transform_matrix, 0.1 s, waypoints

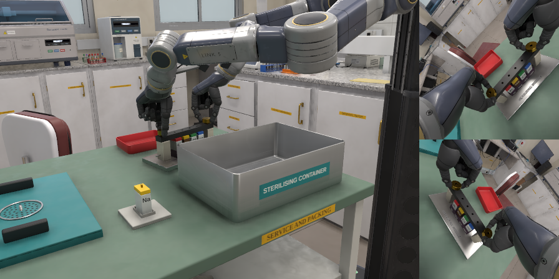R 503 67 96, 0 0 -100, 95 -30 0, 9, tips 16 30 124, 16 64 125, 6 44 69, -10 40 61, -21 40 55. L 615 181 95, 0 0 -100, -46 89 0, 8, tips 15 -31 124, 15 -65 125, 6 -44 71, -10 -40 63, -21 -39 57. Base. Camera 464 1079 347, 3 -95 -30, -100 -2 -3
right matrix: 0.299 0.954 -0.003 0.503 0.954 -0.299 -0.002 0.067 -0.002 -0.003 -1.000 0.096; gripper: 0.009; thumb: 0.016 0.030 0.124; index: 0.016 0.064 0.125; middle: 0.006 0.044 0.069; ring: -0.010 0.040 0.061; little: -0.021 0.040 0.055
left matrix: -0.886 -0.463 -0.002 0.615 -0.463 0.886 -0.002 0.181 0.003 -0.001 -1.000 0.095; gripper: 0.008; thumb: 0.015 -0.031 0.124; index: 0.015 -0.065 0.125; middle: 0.006 -0.044 0.071; ring: -0.010 -0.040 0.063; little: -0.021 -0.039 0.057
base: 0.000 0.000 0.000

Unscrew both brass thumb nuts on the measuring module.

right matrix: -0.133 0.991 0.001 0.504 0.991 0.133 -0.002 0.067 -0.002 0.001 -1.000 0.097; gripper: 0.000; thumb: 0.018 0.053 0.115; index: 0.019 0.042 0.116; middle: 0.006 0.044 0.064; ring: -0.010 0.041 0.058; little: -0.021 0.040 0.053
left matrix: -0.606 -0.796 -0.004 0.615 -0.796 0.606 -0.004 0.181 0.005 0.001 -1.000 0.096; gripper: 0.000; thumb: 0.018 -0.056 0.115; index: 0.019 -0.041 0.116; middle: 0.006 -0.044 0.067; ring: -0.010 -0.040 0.059; little: -0.021 -0.040 0.054
